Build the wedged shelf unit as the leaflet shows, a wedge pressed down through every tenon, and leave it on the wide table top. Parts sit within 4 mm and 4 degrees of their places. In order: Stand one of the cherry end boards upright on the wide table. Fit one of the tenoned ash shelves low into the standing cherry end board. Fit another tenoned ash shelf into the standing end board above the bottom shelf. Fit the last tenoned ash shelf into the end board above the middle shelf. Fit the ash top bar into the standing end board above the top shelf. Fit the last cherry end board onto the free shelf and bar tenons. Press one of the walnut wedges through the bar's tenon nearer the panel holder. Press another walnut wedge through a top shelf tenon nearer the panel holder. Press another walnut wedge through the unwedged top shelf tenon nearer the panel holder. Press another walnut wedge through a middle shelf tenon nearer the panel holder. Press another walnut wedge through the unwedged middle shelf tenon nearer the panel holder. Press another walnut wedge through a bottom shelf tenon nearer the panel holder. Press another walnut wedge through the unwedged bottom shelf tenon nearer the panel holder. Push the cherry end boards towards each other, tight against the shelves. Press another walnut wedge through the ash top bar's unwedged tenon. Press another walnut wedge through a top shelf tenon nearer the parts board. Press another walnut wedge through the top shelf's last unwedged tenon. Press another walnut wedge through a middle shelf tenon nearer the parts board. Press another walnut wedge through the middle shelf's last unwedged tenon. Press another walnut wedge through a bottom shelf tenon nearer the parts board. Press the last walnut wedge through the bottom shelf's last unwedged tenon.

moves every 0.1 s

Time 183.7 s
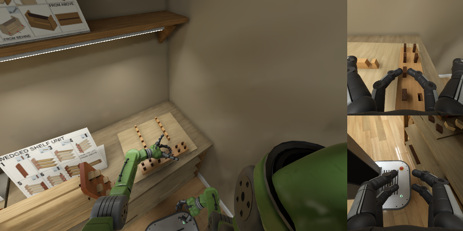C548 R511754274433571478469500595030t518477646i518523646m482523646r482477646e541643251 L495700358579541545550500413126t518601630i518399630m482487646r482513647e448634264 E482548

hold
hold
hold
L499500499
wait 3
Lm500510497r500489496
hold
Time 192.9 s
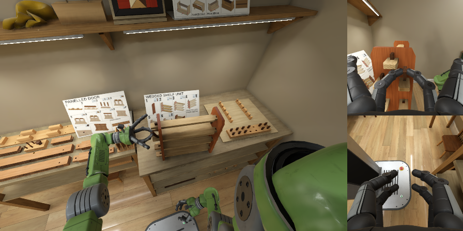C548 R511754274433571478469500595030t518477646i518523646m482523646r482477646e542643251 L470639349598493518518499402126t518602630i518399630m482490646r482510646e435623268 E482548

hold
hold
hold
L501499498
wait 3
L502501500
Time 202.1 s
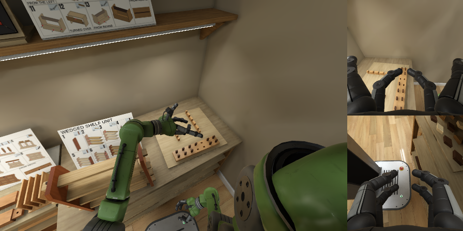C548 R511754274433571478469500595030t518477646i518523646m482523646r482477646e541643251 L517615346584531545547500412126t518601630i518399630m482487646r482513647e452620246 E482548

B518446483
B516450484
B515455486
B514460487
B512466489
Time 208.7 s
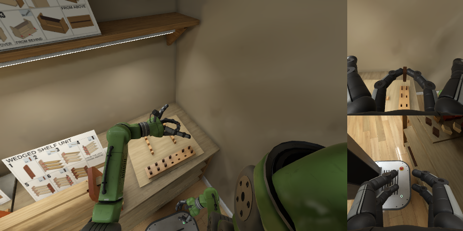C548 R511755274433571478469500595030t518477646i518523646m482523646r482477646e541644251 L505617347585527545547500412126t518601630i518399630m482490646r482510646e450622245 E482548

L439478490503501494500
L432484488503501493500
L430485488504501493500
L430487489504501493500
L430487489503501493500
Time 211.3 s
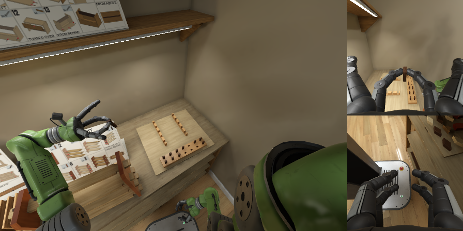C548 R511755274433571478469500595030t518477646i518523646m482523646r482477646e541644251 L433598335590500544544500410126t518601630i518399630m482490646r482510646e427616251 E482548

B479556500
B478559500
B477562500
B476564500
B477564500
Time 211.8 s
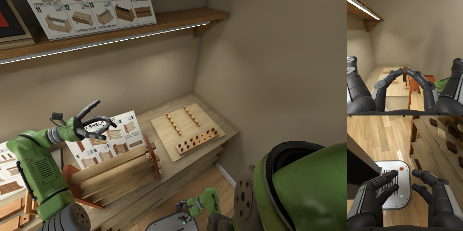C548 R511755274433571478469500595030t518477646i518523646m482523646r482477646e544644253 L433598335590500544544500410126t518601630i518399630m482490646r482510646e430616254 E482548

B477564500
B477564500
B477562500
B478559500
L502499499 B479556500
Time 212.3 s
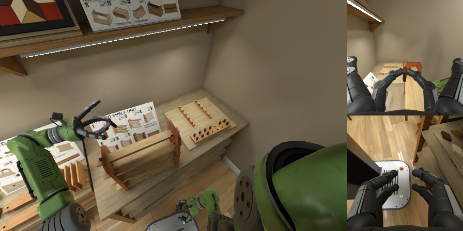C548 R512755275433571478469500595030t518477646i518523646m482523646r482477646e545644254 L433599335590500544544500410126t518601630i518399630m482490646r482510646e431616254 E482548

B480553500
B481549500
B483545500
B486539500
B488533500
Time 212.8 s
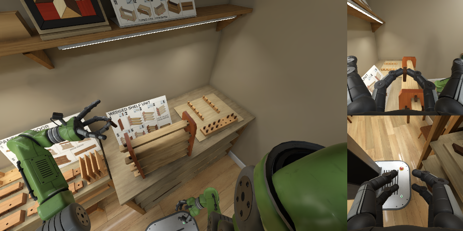C548 R512755275433571478469500595030t518477646i518523646m482523646r482477646e544644253 L433598335590499544544500410126t518601630i518399630m482490646r482510646e430616254 E482548

B490527500
B492521499
B495514499
B498507500
hold
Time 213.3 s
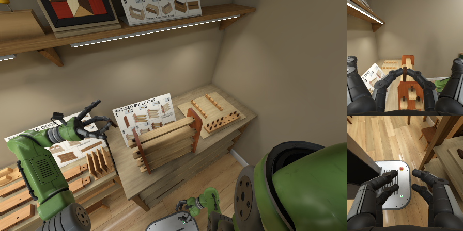C548 R512755275433571478469500595030t518477646i518523646m482523646r482477646e543644252 L434598336590500544544500410126t518601630i518399630m482490646r482510646e429616253 E482548

hold
hold
hold
hold
L499501497
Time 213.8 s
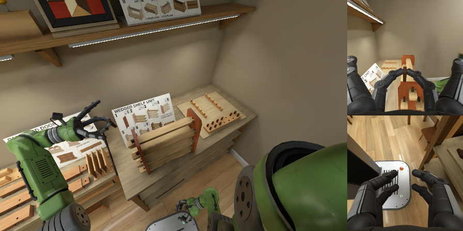C548 R511755274433571478469500595030t518477646i518523646m482523646r482477646e541644251 L433598335590500544544500410126t518601630i518399630m482490646r482510646e427616252 E482548

L500511498
L501524499
L502542500
L501557499500499500500
L501564498
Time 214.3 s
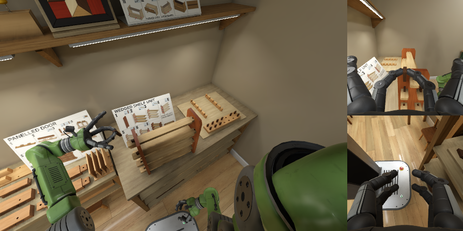C548 R511755274433571478469500595030t518477646i518523646m482523646r482477646e541644251 L433616335589499545545500411126t518601630i518399630m482490646r482510646e429621250 E482548

L501566498499499501500
L501565498
L501565498499499501500
L502561499
L505555501500499501500
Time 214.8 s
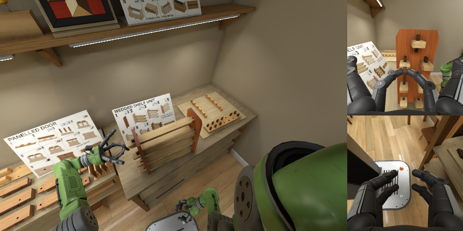C548 R511755275433571478469500595030t518477646i518523646m482523646r482477646e542644251 L434654335589500546546500411126t518601630i518399630m482490646r482510646e428629252 E482548

L511539504
L516522506
L518509507499499501500
L516504506
L511501504
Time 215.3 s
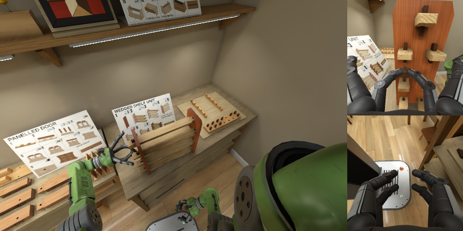C548 R511755274433571478469500595030t518477646i518523646m482523646r482477646e541644251 L441664338589501546546499411126t518601630i518399630m482490646r482510646e429632254 E482548

L506500502
hold
hold
hold
L501499499
hold
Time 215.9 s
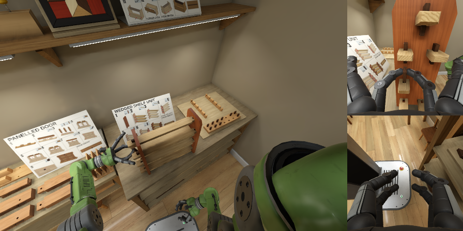C548 R511755274433571478469500595030t518477646i518523646m482523646r482477646e542644251 L442664339588501547547499412126t518601630i518399630m482490646r482510646e430633254 E482548

L502500500500500501500
L503501501
L504503501499500503500
L505503502498500505500
L506503502497500507500
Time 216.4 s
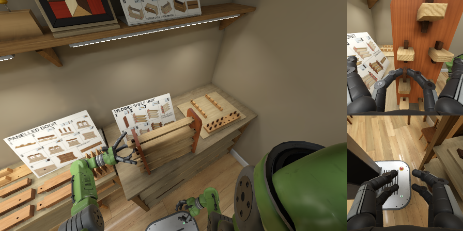C548 R511755274433571478469500595030t518477646i518523646m482523646r482477646e542644251 L444665340588507546547500411126t518601630i518399630m482490646r482510646e431633253 E482548

L506503501496500508500
L506502501496500508500
L505503502496499508500
L504502502497499507500
L503501501498500504500t500496504r500487495
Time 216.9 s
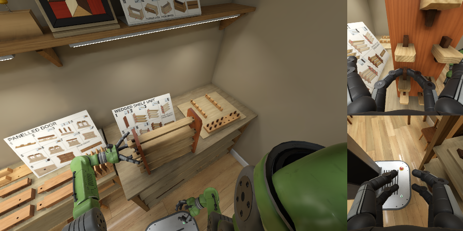C548 R511755275433571478469500595030t518477646i518523646m482523646r482477646e542644251 L446668341586521546547501412126t518602629i518399630m482490646r482510646e434632252 E482548

Lt500491508r500486494
Lt501487510r500485493
Lt501487510
Lt502495503
Lt502505496
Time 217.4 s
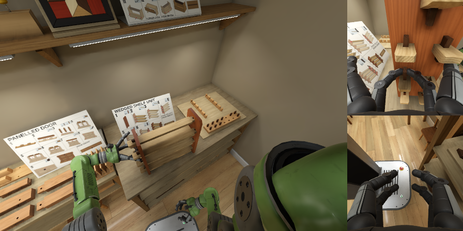C548 R511755274433571478469500595030t518477646i518523646m482523646r482477646e542644251 L446668341586522546546501411126t519590639i518399630m482490646r482510646e434632251 E482548

L502499499499499501500
L502500500498500502500
L503500500497500503500
L503500500497500504500
L503502500
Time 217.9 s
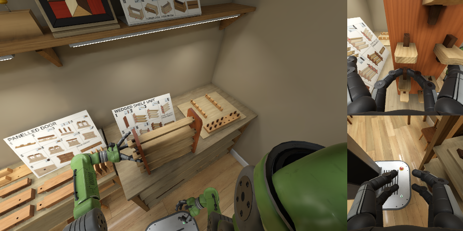C548 R511755274433571478469500595030t518477646i518523646m482523646r482477646e542644251 L447669342585527545546501411126t520596634i518399630m482490646r482510646e435632251 E482548

L503504500
L502506500
L501507499t498506495r500487495
L501508499500500499500r500486493
L501508499r500485493
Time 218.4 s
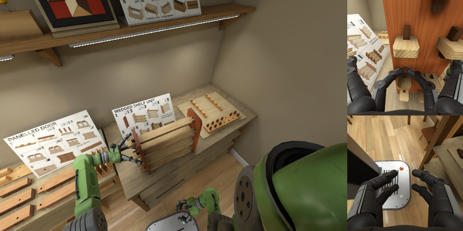C548 R511755275433571478469500595030t518477646i518523646m482523646r482477646e542644251 L447672342585527545546500411126t518602630i518399630m482490646r482510646e434633252 E482548

L501506499
L501504499
hold
hold
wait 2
Lt500499500m500494500r500505500
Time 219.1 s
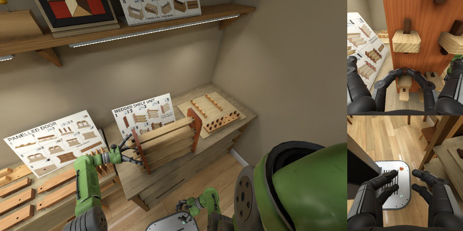C548 R511755275433571478469500595030t518477646i518523646m482523646r482477646e542644251 L447674342585527545547500411126t518602629i518399630m482490646r482510646e434633252 E482548

Lm500492499r500508499
Lt500499501r500507499
Lt500498502r500505500
Lm500501501r500499501
Lt501500500m500504501
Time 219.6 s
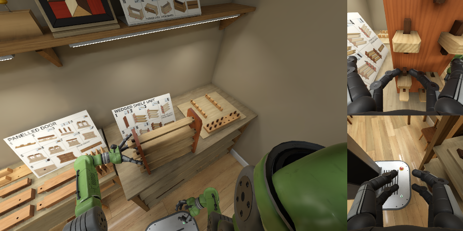C548 R511755275433571478469500595030t518477646i518523646m482523646r482477646e542644251 L447674342585527545547500411126t518600631i518399630m482483645r482516645e434633252 E482548

Lt500501499m500504501r500497501
Lm500503501r500495502
Lr500497501
Lr500496501
hold
Lr500499500
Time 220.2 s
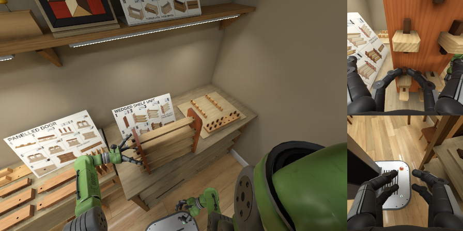C548 R511755275433571478469500595030t518477646i518523646m482523646r482477646e542644251 L447674342585527545546500411126t518601630i518399630m482487647r482511647e434633252 E482548

Lr500502499
Lr500504499
Lr500504499
Lr500502500
Lr500499500
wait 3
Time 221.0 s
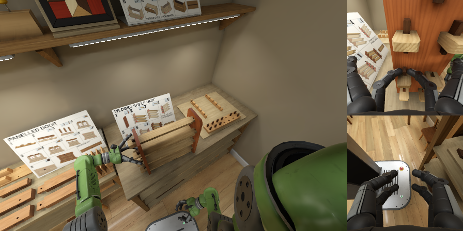C548 R511755274433571478469500595030t518477646i518523646m482523646r482477646e542644251 L447674342585527545547500411126t518601630i518399630m482487647r482513646e434633252 E482548

hold
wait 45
L496498497
L490497494
L480494488
L471488484
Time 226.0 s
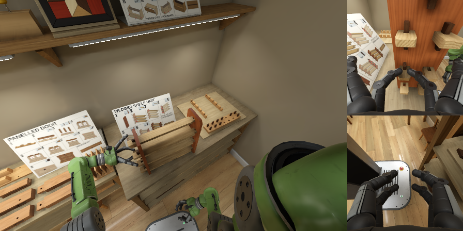C548 R511755274433571478469500595030t518477646i518523646m482523646r482477646e541644251 L441672339585527545547500412126t518601630i518399630m482487647r482513646e432632252 E482548

L467473482
L469457481
L477443483
L489434487500500501500
L505431493
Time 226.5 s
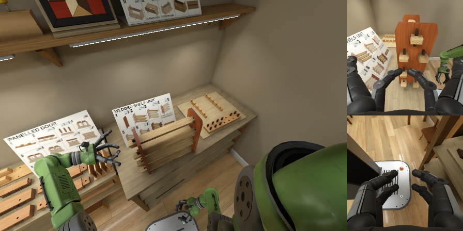C548 R511755275433571478469500595030t518477646i518523646m482523646r482477646e542644251 L429645331584528546548500412126t518601630i518399630m482487647r482513646e430625248 E482548

L519431498
L534437504499501500500
L545442508
L553449511
L557454512
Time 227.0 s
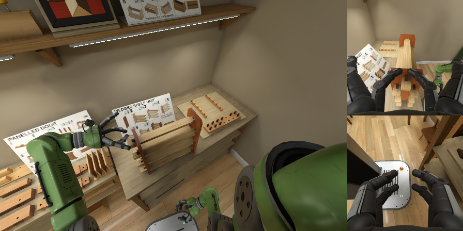C548 R511755275433571478469500595030t518477646i518523646m482523646r482477646e542644251 L447617334584530545547500412126t518601630i518399630m482487647r482513646e438618245 E482548

L560457514501500500500
L561460515e511499509
L562462515500500500500e510499512
L563464515e511494515
L562465515e512490518
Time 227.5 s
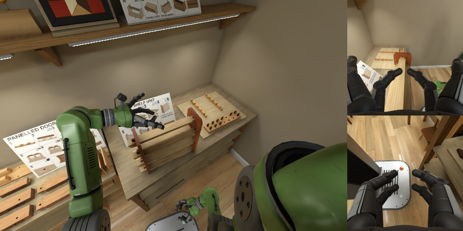C548 R511754275433571478469500595030t518477646i518523646m482523646r482477646e541644250 L483594343584531545547500412126t518601630i518399630m482487647r482513646e444615250 E482548

L557469514e513490519
L543477510e511491515
L527485506e508494510
L513492502e504498505
Le501500502
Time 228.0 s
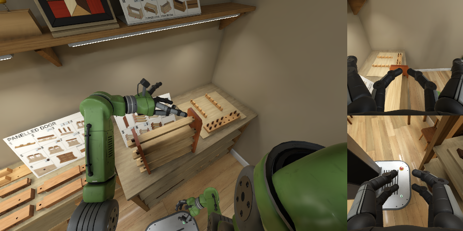C548 R511754274433571478469500595030t518477646i518523646m482523646r482477646e541644251 L499585347584530545547500412126t518601630i518399630m482487647r482513646e448611257 E482548

hold
hold
hold
hold
B501498500
B502494500
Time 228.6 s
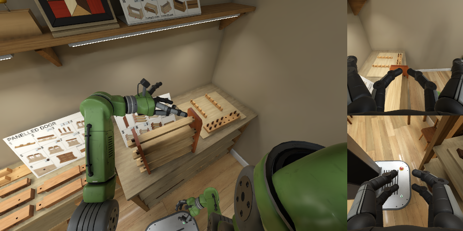C548 R511754275433571478469500595030t518477646i518523646m482523646r482477646e541644251 L499585348584530545547500412126t518601630i518399630m482487647r482513646e449611257 E482548

B504488500
B506482500
B508476500
B510470500
B512465500
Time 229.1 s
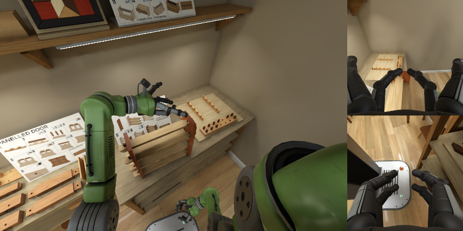C548 R512754275433571478469500595030t518477646i518523646m482523646r482477646e542644251 L500585348584530545547500412126t518601630i518399630m482487647r482513646e450611257 E482548

B514460501
B515455501
B517450500
B518446500
B519444500
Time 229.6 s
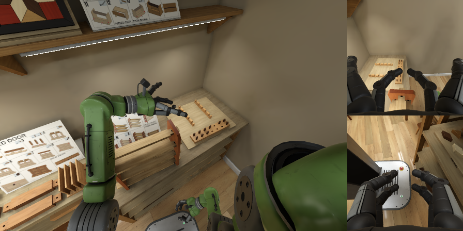C548 R511754275433571478469500595030t518477646i518523646m482523646r482477646e539644249 L499585348584530545547500412126t518601630i518399630m482487647r482513646e447611255 E482548

B520441501
B521438501
B522436501
B522435500
B522435500
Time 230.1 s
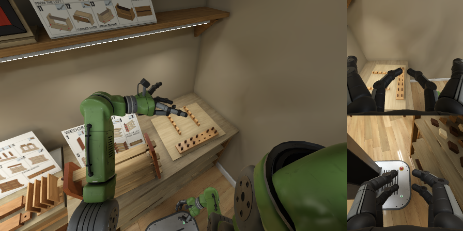C548 R511754275433571478469500595030t518477646i518523646m482523646r482477646e538644248 L499585348584530545547500412126t518601630i518399630m482487647r482513646e446611255 E482548

B522435500
B522436500
B521437501
B521439501
B520442500
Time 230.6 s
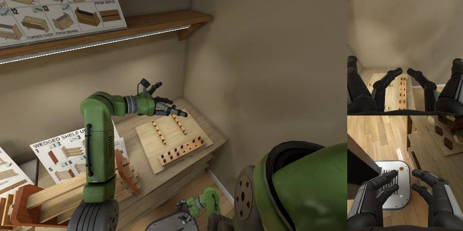C548 R511754274433571478469500595030t518477646i518523646m482523646r482477646e538644248 L499585347584530545547500412126t518601630i518399630m482487647r482513646e446611255 E482548

B519445500
B518448500
B516452501
B514456500
B513461500
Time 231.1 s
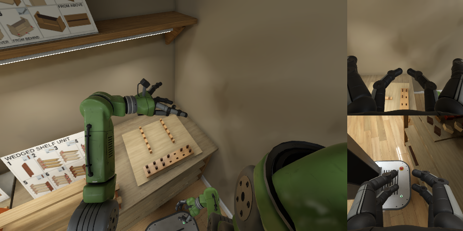C548 R511754274433571478469500595030t518477646i518523646m482523646r482477646e539644249 L499585347584530545547500412126t518601630i518399630m482487647r482513646e446611255 E482548

B512466500
B510472501
B507478500
B505484500
B504490500
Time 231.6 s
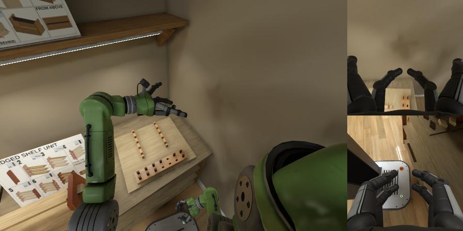C548 R510754274433571478469500595030t518477646i518523646m482523646r482477646e540644249 L499585347584530545547500412126t518601630i518399630m482487647r482513646e447611255 E482548

hold
hold
hold
L499509498e500507498
Re499500498 L500521499e500516496
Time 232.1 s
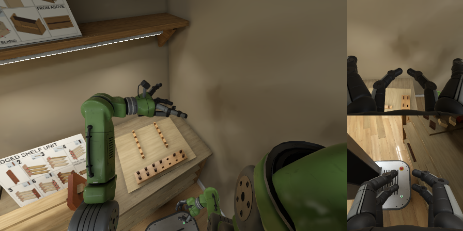C548 R511754275433571478469500595030t518477646i518523646m482523646r482477646e542644251 L499588348584530545547500412126t518601630i518399630m482487647r482513646e449612257 E482548

Re500499499 L501538499e500522489
L500552499
L499562498
L497565498
L497567498
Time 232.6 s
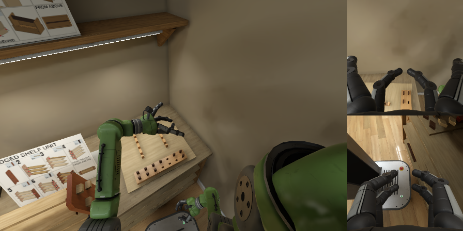C548 R511753275433571478469500595030t518477646i518523646m482523646r482477646e541643250 L498618347584530545547500412126t518601630i518399630m482487647r482513646e449624248 E482548

L498566498
L498566498
L498567499500500501500
L499566499
L499566499
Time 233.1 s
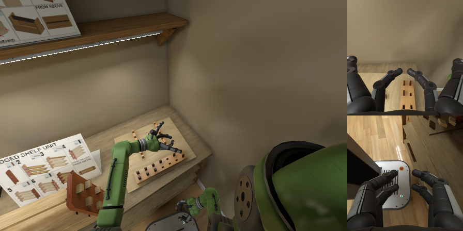C548 R511753275433571478469500595030t518477646i518523646m482523646r482477646e541643250 L498654347584530545547500412126t518601630i518399630m482487647r482513646e449633242 E482548

L498566498
L498563498500500500500
L498557498
L498550499
L499541499
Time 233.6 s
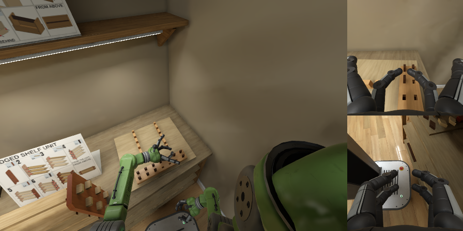C548 R511753275433571478469500595030t518477646i518523646m482523646r482477646e541643250 L497685347584530544547500412126t518601630i518399630m482487647r482513646e449639246 E482548

L500531499
L500521499
L500512499
hold
hold
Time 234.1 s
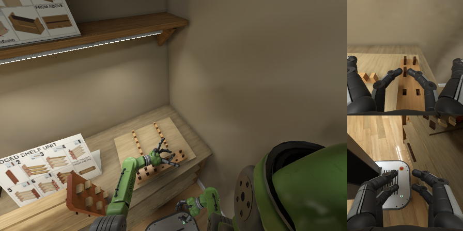C548 R511753274433571478469500595030t518477646i518523646m482523646r482477646e541643250 L497694347584530545547500412126t518601630i518399630m482487647r482513646e448640250 E482548

hold
Re502495507 L503502500e500493505
L505505501499500501500
L507507503
L508510503500499501500
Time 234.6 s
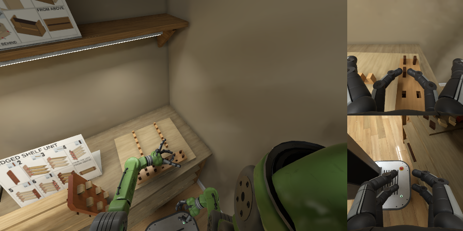C548 R511755275433571478469500595030t518477646i518523646m482523646r482477646e542644252 L499697347584531544547500412126t518601630i518399630m482487647r482513646e449640253 E482548

L507509502
L504507501
L502505501
L501504499
hold
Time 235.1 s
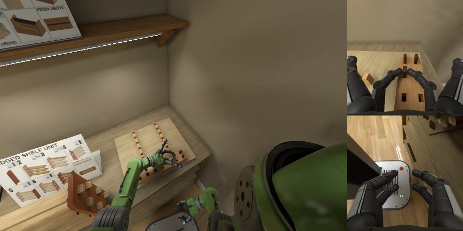C548 R511755274433571478469500595030t518477646i518523646m482523646r482477646e542644252 L501701348583532545548500412126t518601630i518399630m482487647r482513646e449640255 E482548

hold
L500499499
hold
Lm500509497r500490497
Lm500511496
Lr500490497
Lm500514494r500487495
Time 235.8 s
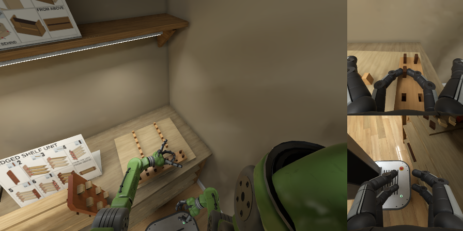C548 R511755274433571478469500595030t518477646i518523646m482523646r482477646e542644252 L501701348583532545548500412126t518601630i518399630m482489646r482509646e449640255 E482548

Lr500486494
Lm500514494r500485493
hold
Lt500501500
Lr500485493
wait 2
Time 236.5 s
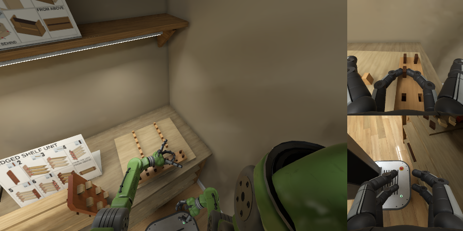C548 R511755274433571478469500595030t518477646i518523646m482523646r482477646e542644252 L501701348583532545548500412126t518602630i518399630m482489646r482509645e449640255 E482548

L500495499
L500490499
L498481499500500499500
L496471498500501499500
L489458495500503500500
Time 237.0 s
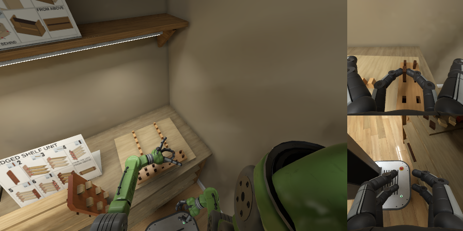C548 R511755274433571478469500595030t518477646i518523646m482523646r482477646e542644252 L499691348584531544547500412126t518602630i518399630m482489646r482509645e449639251 E482548

L481448492500505500500
L476440489500506500500
L473436488500507500500
L472434488500508500500
L472433488500508500500
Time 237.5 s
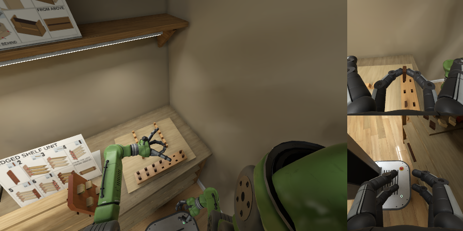C548 R511755275433571478469500595030t518477646i518523646m482523646r482477646e542644252 L486658342588532535537500407126t518602630i518399630m482489646r482509645e447634245 E482548

L471433488500508500500
L471434488500508500500
L472433488500508500500
L472434488500508500500
L473436488500508501500
